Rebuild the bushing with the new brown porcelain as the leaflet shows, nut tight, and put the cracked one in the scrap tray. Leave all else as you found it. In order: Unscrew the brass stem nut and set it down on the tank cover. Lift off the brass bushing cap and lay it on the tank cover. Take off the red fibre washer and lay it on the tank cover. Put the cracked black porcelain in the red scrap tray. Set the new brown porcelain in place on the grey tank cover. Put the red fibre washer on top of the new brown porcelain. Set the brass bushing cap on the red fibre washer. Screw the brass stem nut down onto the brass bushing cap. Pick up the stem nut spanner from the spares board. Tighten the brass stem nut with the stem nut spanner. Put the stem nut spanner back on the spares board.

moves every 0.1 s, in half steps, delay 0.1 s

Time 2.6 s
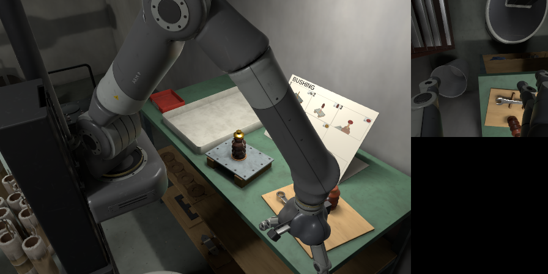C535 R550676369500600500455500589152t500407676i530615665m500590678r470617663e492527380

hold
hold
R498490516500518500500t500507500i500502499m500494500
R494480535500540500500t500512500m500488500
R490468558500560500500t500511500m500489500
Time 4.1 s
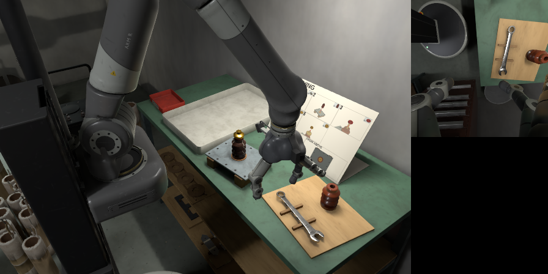C535 R542656413500600500593500536090t500436676i530625657m500549677r470622659e476513412

R488500578500576500500t500510500m500487484
R488500580500574500500t500510500m500489488
R487498581502574499500t500510499m500490494
R487500582502576499500t500512491m500490498
R487500582500578500500t500512487m500494499
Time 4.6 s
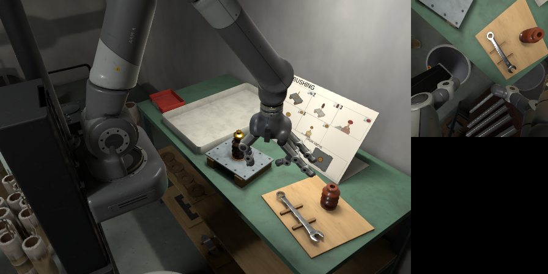C535 R539655433500600500596500472060t500448676i530625657m500531661r470622659e473513422

R487500582500578500500t500512484m500494500
R485500583500578500500t500511489m500496500
R485500583500580500500t500509494
R486500585502580499500t500507499
R487500587502582499500t500505500
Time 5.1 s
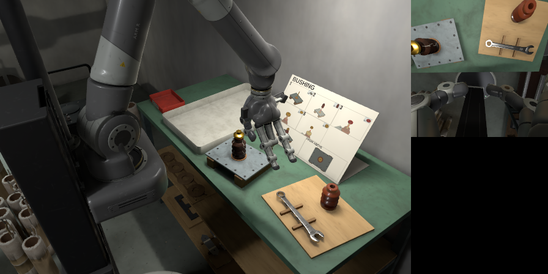C535 R534655458500600499542500409030t500468657i530625657m500522660r470622659e471515434

R485500588500584500500t500505501
R486500589500584500500t500504500i500499501m500497499r500502498
R485500592500586500500t500502500i500499500m500499500
R485500594499588498500t500502499m500497498
R484502596499590498500t500501500i500501499m500501500
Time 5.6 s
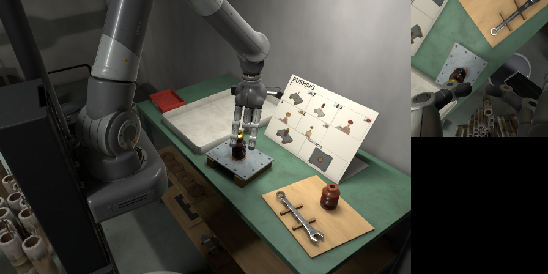C535 R530655484499600499461499408023t500474658i530623658m500520660r470622660e466519449

R482502597502592499500t500502499i500501500m500498499
R484500586502582499500t500502500i500501500m500502501r500504496
R489500571502568499500
R491504559500558500500e469534553
R493514543500542500500e464540557
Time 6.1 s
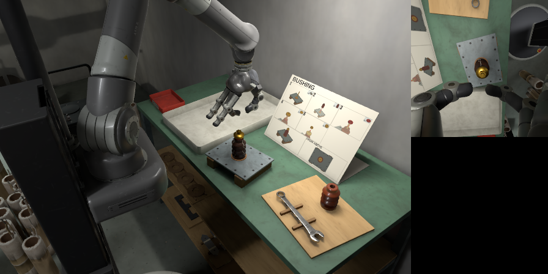C535 R526655505500600500410500456022t500476657i530625657m500521660r470622660e458527466

R496524527502524499500r500505496e470538548
R500518511502510499500e483522528
Rr500502498e495506509
hold
hold
